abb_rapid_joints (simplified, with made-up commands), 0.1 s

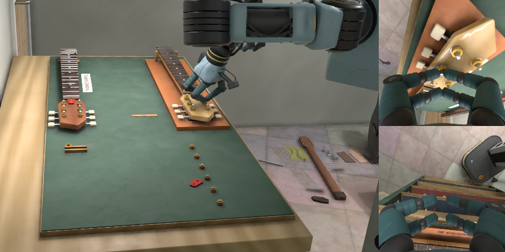R joints 113 55 -122 104 -81 74 82, 474 -265 102, 0 0 -100, -78 63 0, 13, tips 19 -15 109, 19 15 109, -19 14 109, -19 -14 109. L joints 92 48 -109 126 -120 67 160, 438 117 60, 35 -10 -93, 28 96 0, 4, tips 19 10 109, 19 -10 109, -19 -6 108, -19 7 108. Torso joints 720. Base. Camera -195 1331 574, 44 -81 -40, -86 -50 7
T_ROB_R: MoveAbsJ [112.6,55.2,-122.2,103.8,-80.7,74.2,82.5], v10, fine, tool0;
T_ROB_R: g_MoveTo 13.2;
T_ROB_R: Set_thumb [18.6,-14.8,109.4];
T_ROB_R: Set_index [18.6,14.6,108.9];
T_ROB_R: Set_middle [-18.6,14.1,108.6];
T_ROB_R: Set_ring [-18.6,-14.3,109.0];
T_ROB_L: MoveAbsJ [92.3,48.2,-108.8,126.3,-120.2,66.5,159.5], v10, fine, tool0;
T_ROB_L: g_MoveTo 4.0;
T_ROB_L: Set_thumb [18.6,9.7,108.7];
T_ROB_L: Set_index [18.6,-10.4,109.1];
T_ROB_L: Set_middle [-18.6,-6.0,108.0];
T_ROB_L: Set_ring [-18.6,7.0,107.9];
Set_torso [719.7];
Set_base [0.0,0.0,0.0];

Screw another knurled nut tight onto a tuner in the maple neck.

T_ROB_R: MoveAbsJ [112.4,55.1,-122.3,103.8,-80.9,73.9,82.5], v10, fine, tool0;
T_ROB_R: g_MoveTo 13.0;
T_ROB_R: Set_thumb [18.6,-15.1,109.5];
T_ROB_R: Set_index [18.6,14.5,108.9];
T_ROB_R: Set_middle [-18.6,13.9,108.8];
T_ROB_R: Set_ring [-18.6,-14.1,108.9];
T_ROB_L: MoveAbsJ [92.9,50.9,-110.2,126.1,-117.6,59.6,141.4], v150, fine, tool0;
T_ROB_L: g_MoveTo 0.0;
T_ROB_L: Set_thumb [18.7,7.6,107.3];
T_ROB_L: Set_index [17.6,-5.4,106.1];
T_ROB_L: Set_middle [-18.6,-4.4,106.8];
T_ROB_L: Set_ring [-18.6,5.4,106.7];
Set_torso [721.9];
Set_base [0.2,-0.1,0.0];
